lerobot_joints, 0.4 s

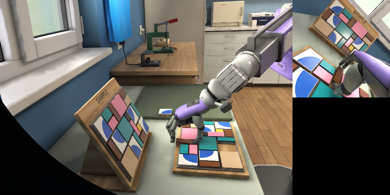R joints -51 78 124 -42 -60 72, 551 461 813, 9 -3 -100, 99 -10 10, 55, tips 15 11 122, 23 81 123, 5 81 123, -7 29 64, -17 31 57. Torso joints 630. Base. Camera 591 1180 1205, 9 -94 -33, -100 -8 -4
{"j1.pos": -51.2, "j2.pos": 77.8, "j3.pos": 124.0, "j4.pos": -41.6, "j5.pos": -59.6, "j6.pos": 72.4, "grip.pos": 59, "thumb_x.pos": 14.5, "thumb_y.pos": 11.0, "thumb_z.pos": 122.0, "index_x.pos": 23.3, "index_y.pos": 80.8, "index_z.pos": 122.9, "middle_x.pos": 5.5, "middle_y.pos": 81.0, "middle_z.pos": 123.3, "ring_x.pos": -7.5, "ring_y.pos": 28.7, "ring_z.pos": 64.4, "little_x.pos": -17.5, "little_y.pos": 31.0, "little_z.pos": 56.6, "t1.pos": 630.0, "forward.pos": 0.0, "left.pos": 0.0, "turn_left.pos": 0.0}

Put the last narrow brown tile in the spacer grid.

{"j1.pos": -48.8, "j2.pos": 80.3, "j3.pos": 129.5, "j4.pos": -29.6, "j5.pos": -62.5, "j6.pos": 63.8, "grip.pos": 61, "thumb_x.pos": 15.0, "thumb_y.pos": 11.3, "thumb_z.pos": 122.1, "index_x.pos": 23.3, "index_y.pos": 81.0, "index_z.pos": 122.9, "middle_x.pos": 5.4, "middle_y.pos": 81.2, "middle_z.pos": 123.4, "ring_x.pos": -8.5, "ring_y.pos": 28.2, "ring_z.pos": 68.4, "little_x.pos": -17.4, "little_y.pos": 31.0, "little_z.pos": 60.1, "t1.pos": 629.9, "forward.pos": 0.2, "left.pos": -0.1, "turn_left.pos": 0.0}
